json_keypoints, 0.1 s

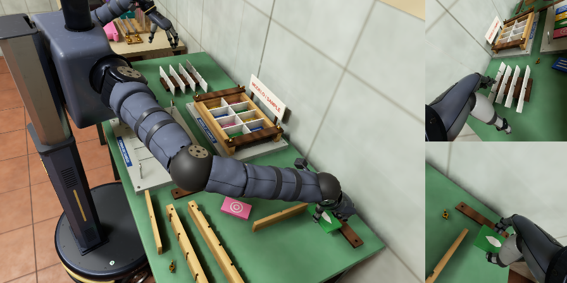R 430 -727 81, 0 0 -100, 98 -20 0, 48, tips 15 15 124, 24 79 125, 7 79 125, -10 43 56, -22 42 51. L 461 270 173, 0 0 -100, -58 82 0, 96, tips 15 12 123, 21 -106 124, 4 -106 125, -13 -107 122, -28 -104 102. Base. Camera -174 -884 801, 48 55 -68, 80 -59 9
{"right": {"points": [429.6, -726.6, 200.9, 396.7, -719.7, 80.8, 463.7, -733.4, 81.1], "thumb": [15.0, 15.5, 124.3], "index": [23.6, 78.6, 125.4], "middle": [6.7, 79.0, 125.0], "ring": [-9.8, 43.3, 55.8], "little": [-21.8, 41.7, 50.9]}, "left": {"points": [460.1, 269.8, 293.1, 427.1, 317.0, 172.9, 493.9, 222.2, 173.4], "thumb": [15.0, 12.0, 123.1], "index": [21.1, -105.7, 124.2], "middle": [4.0, -106.2, 125.3], "ring": [-12.5, -106.9, 121.5], "little": [-28.1, -104.4, 102.2]}, "base": [0.0, 0.0, 0.000]}

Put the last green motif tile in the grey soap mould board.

{"right": {"points": [429.1, -726.6, 201.0, 403.7, -721.2, 80.9, 455.7, -731.9, 81.2], "thumb": [17.0, 40.0, 119.3], "index": [22.5, 66.1, 123.4], "middle": [6.0, 67.4, 122.0], "ring": [-9.9, 43.5, 55.6], "little": [-21.4, 41.7, 50.9]}, "left": {"points": [459.4, 269.8, 293.4, 426.6, 317.0, 173.1, 493.4, 222.2, 173.6]}, "base": [-16.8, 0.0, 0.000]}
